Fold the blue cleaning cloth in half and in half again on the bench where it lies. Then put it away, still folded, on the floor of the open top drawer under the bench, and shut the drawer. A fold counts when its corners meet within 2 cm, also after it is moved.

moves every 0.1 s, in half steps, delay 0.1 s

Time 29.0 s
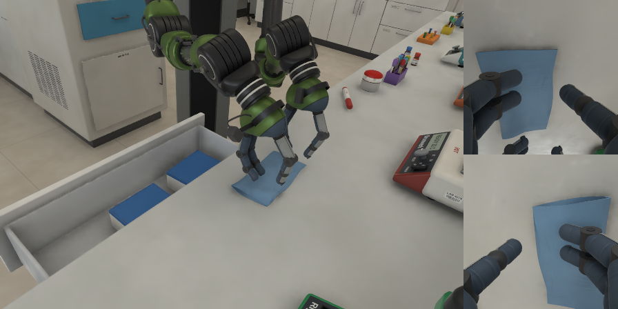C536 R524597369522596482426528561036t500473646i512526647m488526647e462565466 L543598394495595470576484437036t500527646i512474646m488474647e534594495

R501462502 L502462499
R500478503
L500490503
hold
hold
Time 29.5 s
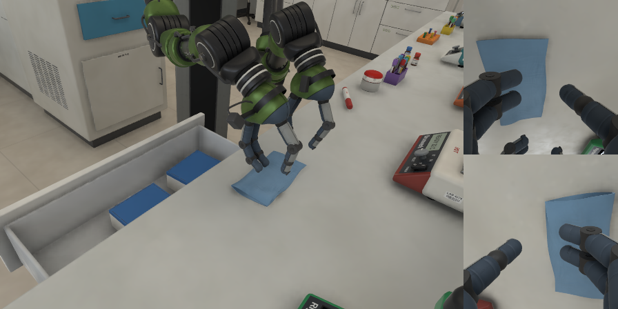C536 R525590368525595480427532560036t500473646i512526647m488526647e462564466 L543592393495595470576484437036t500527646i512474646m488474647e534592491

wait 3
L497498502
hold
hold
R501500507494488502500t500492500i500508500m500508500 L514492512
R501502512489478506500t500484500i500517500m500517500 L533486522
R504504518485466507500t500477500i500524500m500524500 L563478537
R503504520482460509500t500479500i500522500m500522500 L581472548
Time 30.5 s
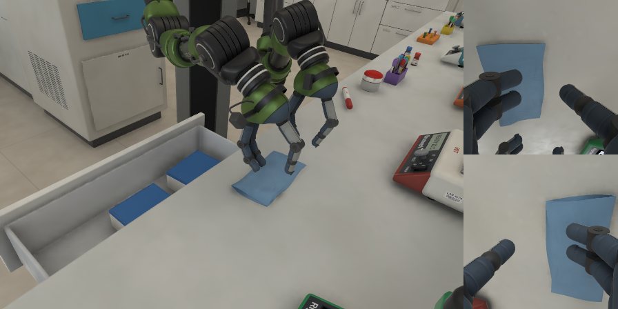C536 R525591369525594478422533553056t500463646i512536647m488536647e462565466 L546591395496595470576484437036t500527646i512474646m488474647e535592492

R505504522482456509500 L592470555
R505504522480454511500 L592468555
R505504522480454511500 L578474548
R505506522479454509500 L560480537
R505504522479454509500 L533488522
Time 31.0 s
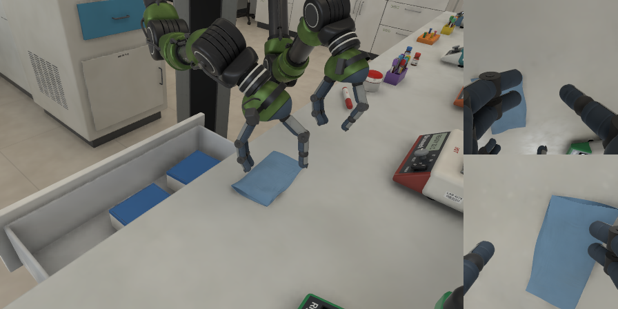C536 R526592372525593473408531523091t500445646i512554647m488554647e461567467 L564585405495595470576484437036t500527646i512474646m488474647e543594495

R502506522479454509500 L514492512
R502504522480454511500
R502506522480456511500
R505504522480456511500
R505506522480454511500
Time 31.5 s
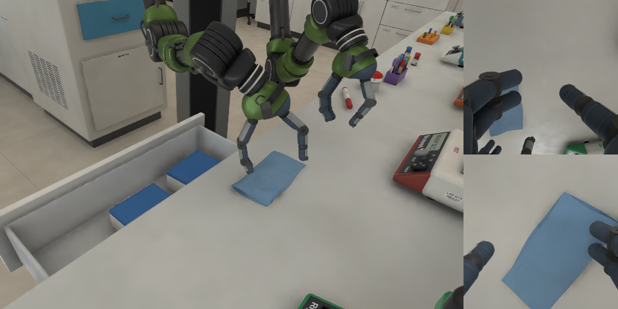C536 R527593376528591468404525489091t500445646i512554647m488554647e460569468 L567584406495595470576484437036t500527646i512474646m488474647e545594495

R505506522480454511500
R502506522480454511500
R502504522482454509500
R503504523482454509500
R505504522480454511500
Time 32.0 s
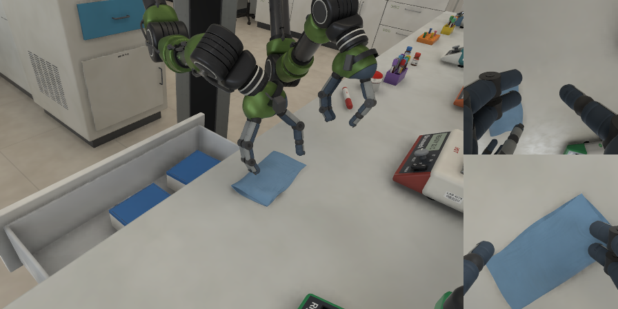C536 R529595380531588465411515456091t500445646i512554647m488554647e460569468 L567584406495595470576484437036t500527646i512474646m488474647e545594495

R505506522480456511500
R503506520480456511500
R503506520482456509500
R502504519483460508500
R502502516485468507500
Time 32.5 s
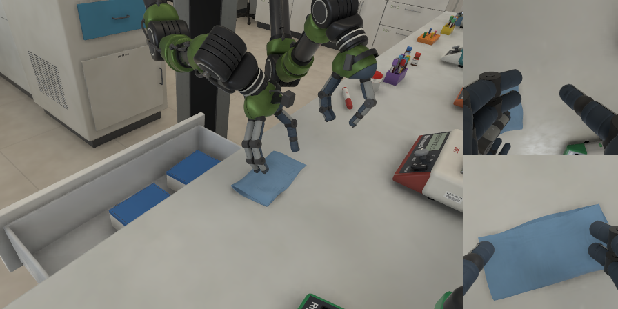C536 R530596384536586464428501430091t500445646i512554647m488554647e461568468 L567584406495595470576484437036t500527646i512474646m488474647e545594495

R500500510491480505500
hold
R498498504
hold
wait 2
R498518504
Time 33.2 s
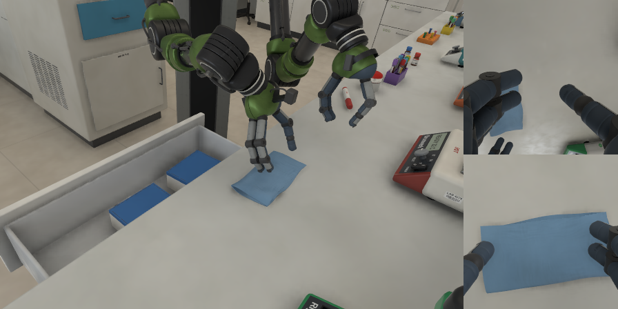C536 R530597385538585464437495422091t500445646i512554647m488554647e461567468 L567584406495595470576484437036t500527646i512474646m488474647e545594495

R498536504
R498544504
R498540504
R498532504
R498528504
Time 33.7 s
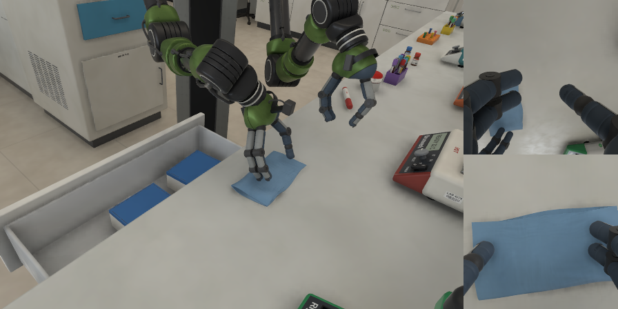C536 R531603385538585464437495423091t500445646i512554647m488554647e461569469 L567584406495595470576484437036t500527646i512474646m488474647e545594495

hold
hold
R498502501
hold
hold
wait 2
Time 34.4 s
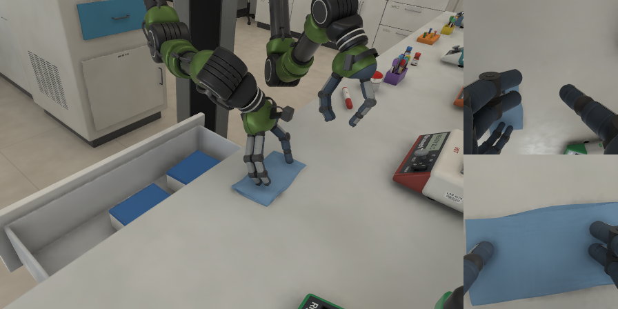C536 R531606385538585464437495423092t500445646i512554647m488554647e461570469 L567584406495595470576484437036t500527646i512474646m488474647e545594495

R498502501500502500500t500499499
R498502501500514500500
R501502502500530500500
R501502502500542500500
R501502502500548500500
R500502503499550498500m500499499
